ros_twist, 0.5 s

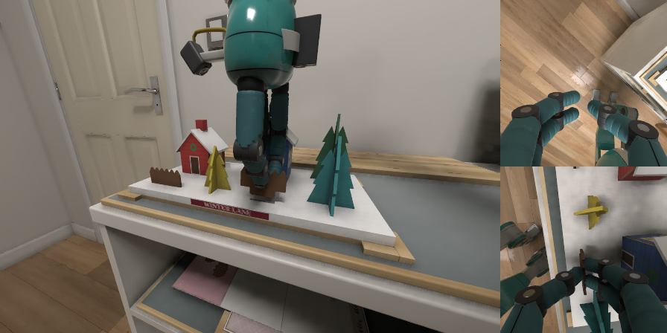R 357 -73 62, 9 -5 -99, 84 -53 11, 0, tips 0 -7 144, 12 6 146, -12 6 147. L 421 313 211, 0 0 -100, 12 -99 0, 9, tips 0 14 146, 12 -12 146, -12 -13 147. Base. Head -13 17. Camera 183 -20 124, 93 -21 -29, -22 -98 0

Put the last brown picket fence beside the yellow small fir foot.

right_twist: {linear: {x: 0.000, y: 0.000, z: -0.020}, angular: {x: -0.04, y: -0.01, z: 0.00}}
right_gripper: {position: 0.000}
right_thumb: {thumb_x: 0.000, thumb_y: 0.000, thumb_z: 0.000}
right_index: {index_x: 0.000, index_y: 0.000, index_z: 0.000}
right_middle: {middle_x: 0.000, middle_y: 0.000, middle_z: 0.000}
left_twist: {linear: {x: 0.000, y: 0.000, z: 0.000}, angular: {x: 0.00, y: 0.00, z: 0.00}}
left_gripper: {position: 0.009}
left_thumb: {thumb_x: 0.000, thumb_y: 0.000, thumb_z: 0.000}
left_index: {index_x: 0.000, index_y: 0.000, index_z: 0.000}
left_middle: {middle_x: 0.000, middle_y: 0.000, middle_z: 0.000}
cmd_vel: {linear: {x: 0.000, y: 0.000}, angular: {z: 0.000}}
head: {pan: 0.00, tilt: 0.00}
